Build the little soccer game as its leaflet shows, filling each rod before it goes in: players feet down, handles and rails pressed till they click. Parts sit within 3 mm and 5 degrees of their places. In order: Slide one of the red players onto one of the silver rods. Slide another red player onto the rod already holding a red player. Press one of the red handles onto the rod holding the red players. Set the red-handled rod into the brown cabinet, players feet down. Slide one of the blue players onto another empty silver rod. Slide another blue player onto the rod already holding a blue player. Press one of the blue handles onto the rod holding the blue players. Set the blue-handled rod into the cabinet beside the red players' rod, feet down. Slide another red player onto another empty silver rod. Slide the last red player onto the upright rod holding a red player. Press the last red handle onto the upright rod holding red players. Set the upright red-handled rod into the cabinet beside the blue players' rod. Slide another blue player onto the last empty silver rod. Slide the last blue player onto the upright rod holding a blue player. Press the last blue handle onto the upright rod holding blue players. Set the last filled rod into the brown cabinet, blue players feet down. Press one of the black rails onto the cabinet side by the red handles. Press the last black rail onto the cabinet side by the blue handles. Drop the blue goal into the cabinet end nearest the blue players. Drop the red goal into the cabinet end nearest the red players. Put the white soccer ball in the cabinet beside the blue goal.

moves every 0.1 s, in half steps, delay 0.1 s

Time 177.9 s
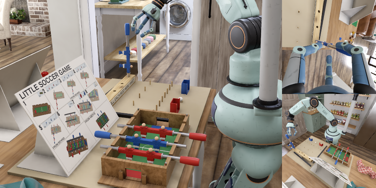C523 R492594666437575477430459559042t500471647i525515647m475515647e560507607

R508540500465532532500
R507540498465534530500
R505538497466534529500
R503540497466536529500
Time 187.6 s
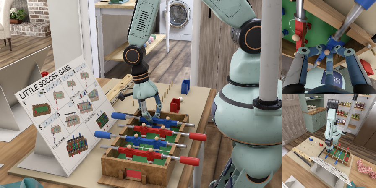C523 R505646534525596488533503594006t500481646i507505643m496505646e524506545

hold
hold
Rt500511495i490492493m509491494
Rt500501500i499500500m501500500
Rt500498500i502501500m498501500
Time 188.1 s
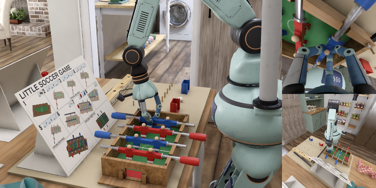C523 R504646534525596490533501595007t500481646i507505644m495506646e524506544

Rt500496500i503501500m496501500
Rt500489500i512505501m485506500
Rt500488500i517507501m479509499
Rt500495500i518508502m478509499
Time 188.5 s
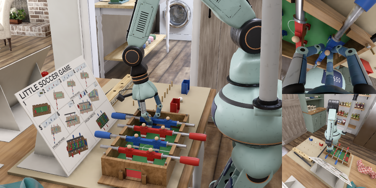C523 R504646534525596490533501594023t500473646i513509644m488510646e524506544

Rt500501500i508504502m490504500
Rm498500501
Rm503498501
hold
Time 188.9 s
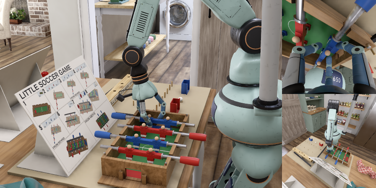C523 R504646534525596490533501594043t500471646i525515646m473516646e524506544

hold
hold
R500490500
R500480502
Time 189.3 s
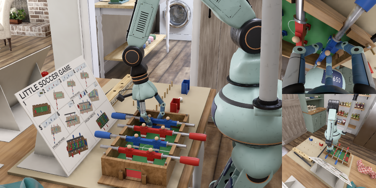C523 R504645534525596490533501594040t500472646i525514647m476514646e525506544

R499464506500498502500
R496452516500494502500t500494500i505503500m494503500
R492456531499488504500t500482500i516509500m484509500
R488464547499482506500t500471500i525515500m474515500
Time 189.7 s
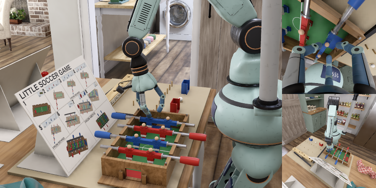C523 R503638536524597490530502595046t500468646i527515647m473515647e529501545

R485472558499478506500t500465500i532518500m468518500
R484478562500478506500t500471500i526515500m474515500
R484482564500476506500t500484500i516509499
R485484568501476504500t500493500
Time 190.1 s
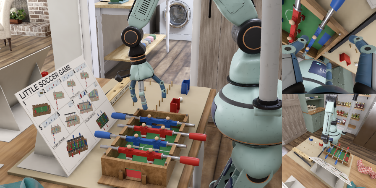C523 R500631551520598493511504599126t500428647i561535647m439535647e535497552

R485486568501476504500
R485488568503476505500
R485490566503476503500t500501500
R485492566504476501500
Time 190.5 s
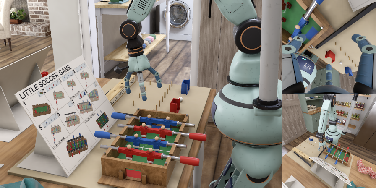C523 R497629564517598497496504600130t500426647i563536647m437536647e536496557

R485494568504474501500
R485494568504474501500
R485494568504474501500
R487496569504474501500
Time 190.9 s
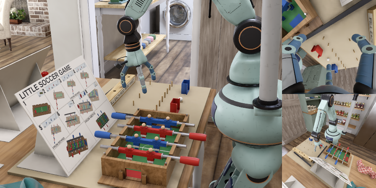C523 R493627580517599502476502597130t500427647i563536647m437536647e536498562

R487498569504474499500
R485498568504474499500
R485498568504474499500
R487498567505474497500
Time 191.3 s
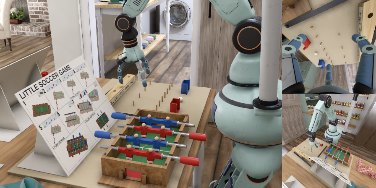C523 R490627595516598508458500591130t500427647i563536647m437536647e534500568

R487500567505472497500
R487500569507472498500
R486502571507472496500
R487502569505472495500
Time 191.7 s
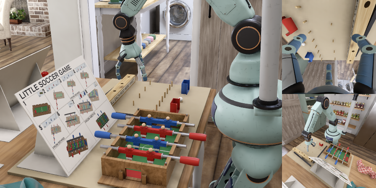C523 R487627612517597516438498578130t500427647i563536647m437536647e532504574

R487502569505472495500
R487504569505472495500
R487506569506472493500
R487506569506472493500
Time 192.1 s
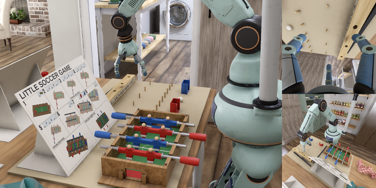C523 R485627625517596521425499566130t500427647i563536647m437536647e531508579

R487506569506472491500
R487506569506472491500
R486508571506472491500
R487508569506472491500
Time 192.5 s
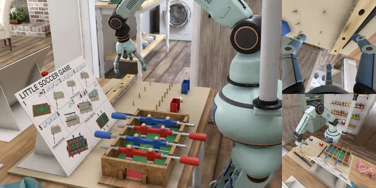C523 R482628641518594529412502548130t500427647i563536647m437536647e528514585

R489510569507472489500
R489510567507474489500
R487512569507474489500
R487514569507472487500
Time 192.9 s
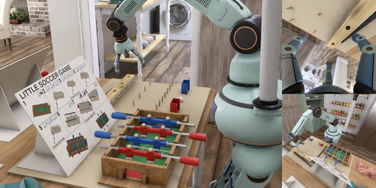C523 R479630656519591536405508530130t500427647i563536647m437536647e526522591

R489516569507472487500
R489516567507474487500
R489518567507474487500
R490522565508474485500
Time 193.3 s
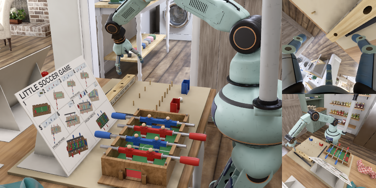C523 R476634673520587545402518509130t500427647i563536647m437536647e523536598

R491524562508474485500
R490524557507476487500
R494518542506484491500
R496512526505490495500
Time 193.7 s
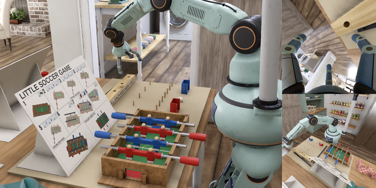C523 R475638684521583551404527494130t500427647i563536647m437536647e522545602

R497504512
hold
R500500500
hold
R500504500500500498500
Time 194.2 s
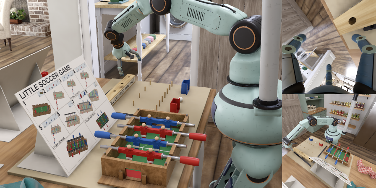C523 R474639686520582553404528492130t500427647i563536647m437536647e521549603

R500516498
R500532498500500498500
R500536498500500498500
R499534498
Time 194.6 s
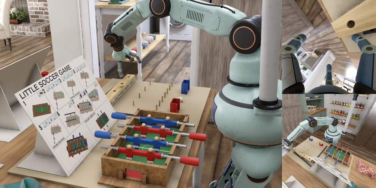C523 R475644686521582554405530492130t500427647i563536647m437536647e521551603

R499522498
R499514496
R498504493
R495502488
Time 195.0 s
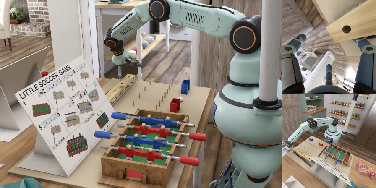C523 R474648685521582554405530492129t500427647i562536647m437536647e520555603

R486502488
R480502489
R477500492
R475500492i503502499
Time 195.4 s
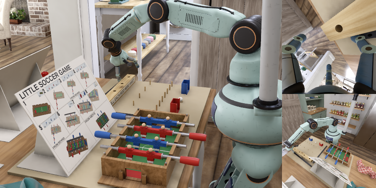C523 R471648683521582554405530492129t500427647i562535647m437536647e519556602

R475500492
R477500494i503503499
R487502501
R497500505
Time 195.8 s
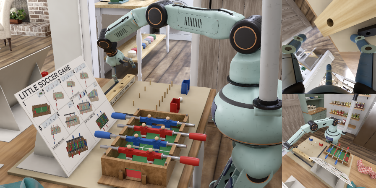C523 R466648682521582554405530492128t500427647i561535647m437536647e517561601

R502484507i504504498
R501466504i504504498
R501454502i501501500
R502454500i499499501
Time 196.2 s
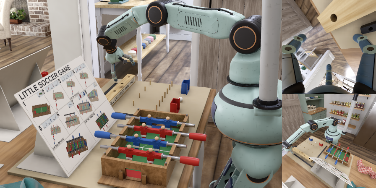C523 R466642683521582554405530492132t500427647i565539646m437536647e517558601

R500470500i498498501
hold
hold
R495502488495498497500t500505500i495497500m504498500
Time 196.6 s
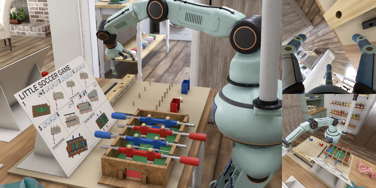C523 R466638683521582554405530492130t500427647i564537647m437536647e518555601

R491502471489494495500t500511500i490494500m509495500
R481504444481490495500i490494500m509495500
R473506421473484493500t500508500i490494500m509495500
R466506405469482492500t500505500i490494500m509495500
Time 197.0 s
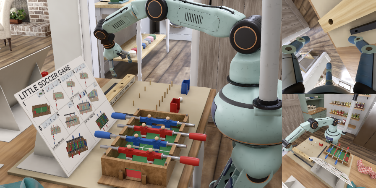C523 R462639671521587544407532481108t500438647i553531647m446531647e516553597

R465504402467480494500t500504500i489494500m509495500
R464504398462476495500t500505500i490494500m509495500
R464506398462476496500t500507500i490494500m510494500
R465512400463476499500t500508500i490494500m510494500
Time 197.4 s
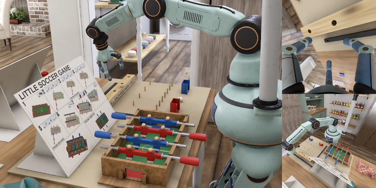C523 R455641649520595524414528458086t500444647i541524647m457525647e513552592

R467518401461474498500t500509500i490494500m510494500
R472528408463474501500t500508500i490494500m511494500
R476534417465476501500t500511500i491495500m511494500
R484530440473484501500t500512500i496498500m505497500
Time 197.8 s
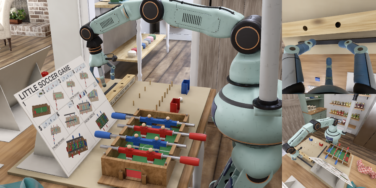C523 R449646628518598502424515436060t500455647i530517647m469518647e510556589

R490522465483490502500t500512500i496498500m505497500
R498512485492496500500t500502499i497498499m504497499
R499504496t500508497i487492496m513492495
Rt500505499i496498499m505497498
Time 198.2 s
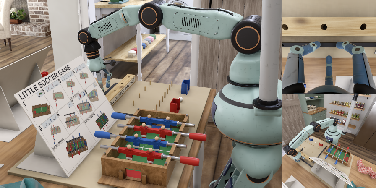C523 R447649623517598495427510432047t500464647i526515646m474515647e510559588

Rt500513497i489494496m512494495
Rt500499501i505503502m495503502
Rt500499501i506504502m493504502
R502506500t500496502m491505503
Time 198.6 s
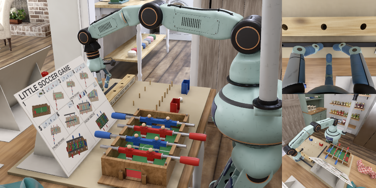C523 R447649623517598495427509432037t500471646i522513645m479512645e510559588

R504514499498500500500
R505526497m498501501
R507536498
R507536498500500502500t500504500i497498500m504498500
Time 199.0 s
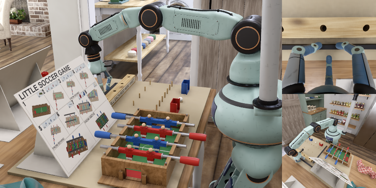C523 R448654623518598494427509432044t500470646i525515646m474515647e510562589

R507526498
R502514499t500505500i496497500
R500506500t500504500i496498500m504498500
R500502500t500504500i496498500m504498500
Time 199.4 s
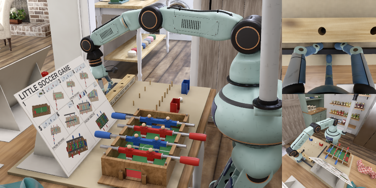C523 R449658622517598494427508432035t500474646i522513646m478513646e510562589

R502500499t500504500i496498500m503498500
R504500499t500504500i496498500m504498500
R504498499t500504500i496497500m504498500
R504498499t500504500i496497500m499500500
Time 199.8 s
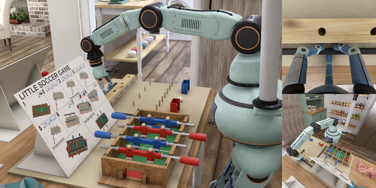C523 R450658622517598494427508432026t500479646i518511646m482511646e510562589

Rt500504500i496497500
Rt500505500i495498500
Rt500505500i495498500
Rt500505500i495497500
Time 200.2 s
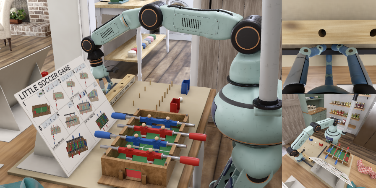C523 R450658622517598494427508432021t500484647i514508647m480512647e510560589

R498498500t500499500i495497500
R498492501i494497500
R496480501i494497499
R493466502i493497499m501500500
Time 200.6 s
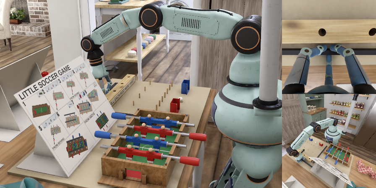C523 R450657622517598494427508432018t500484647i510505648m479512647e510560589

R491458504t500511495i486493491m513493494
R491458504t500520490i476487481m525486486
R491464502t500525485i470484472m534482477
R493474502
